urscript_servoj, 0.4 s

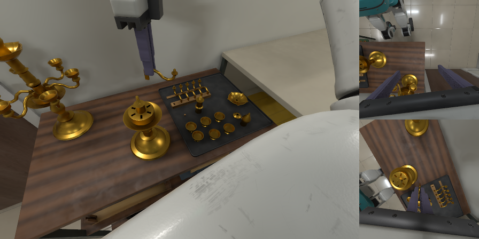R joints 123 32 -106 87 -62 94 5, 478 -159 253, 0 1 -100, 74 -67 -1, 7. L joints 143 40 -123 87 -52 98 -142, 450 260 323, 0 0 -100, 0 100 0, 128. Torso joints 273. Base. Head -32 52. Camera 134 -40 475, 53 -33 -78, -53 -85 0
servoj([2.1436, 0.5547, -1.8423, 1.5253, -1.0884, 1.6334, 0.0868]) # right
rq_move(241) # right
servoj([2.5016, 0.7027, -2.1507, 1.5236, -0.9121, 1.7067, -2.4799]) # left
rq_move(0) # left
set_torso([0.273])
set_base([0.000, 0.000, 0.0000])
set_head([-0.5585, 0.9005])

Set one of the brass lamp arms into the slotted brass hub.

servoj([2.2837, 0.4603, -1.9211, 1.5350, -0.9350, 1.5887, 1.0108]) # right
rq_move(255) # right
set_base([0.000, 0.000, -0.0001])
set_head([-0.5568, 0.9005])
